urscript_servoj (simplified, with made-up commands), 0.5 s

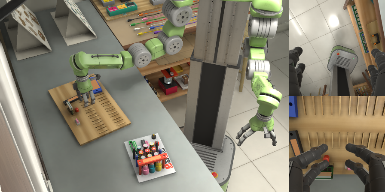R joints 46 11 58 40 55 -141 -42, 430 -559 93, 0 1 -100, 64 77 1, 33, tips 19 -24 146, 18 25 147, -18 25 147, -18 -25 147. L joints 11 -16 94 38 112 158 -151, 491 272 160, 0 0 -100, 31 -95 0, 126, tips 18 74 147, 18 -74 147, -18 -74 147, -18 74 147. Torso joints 796. Base. Camera 1603 145 1415, -68 -23 -70, -31 95 -1
right: servoj([0.8072, 0.1906, 1.0128, 0.7058, 0.9616, -2.4602, -0.7289])
right: rq_move(189)
right: set_thumb([0.019, -0.024, 0.146])
right: set_index([0.018, 0.025, 0.147])
right: set_middle([-0.018, 0.025, 0.147])
right: set_ring([-0.018, -0.025, 0.147])
left: servoj([0.1852, -0.2765, 1.6396, 0.6668, 1.9517, 2.7502, -2.6343])
left: rq_move(0)
left: set_thumb([0.018, 0.074, 0.147])
left: set_index([0.018, -0.074, 0.147])
left: set_middle([-0.018, -0.074, 0.147])
left: set_ring([-0.018, 0.074, 0.147])
set_torso([0.796])
set_base([0.000, 0.000, 0.0000])

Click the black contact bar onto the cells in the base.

right: servoj([0.9983, 0.4189, 0.7114, 0.6786, 0.8241, -2.2754, -1.1044])
right: rq_move(190)
right: set_index([0.018, 0.024, 0.146])
right: set_middle([-0.018, 0.024, 0.146])
set_base([0.000, 0.000, -0.0002])
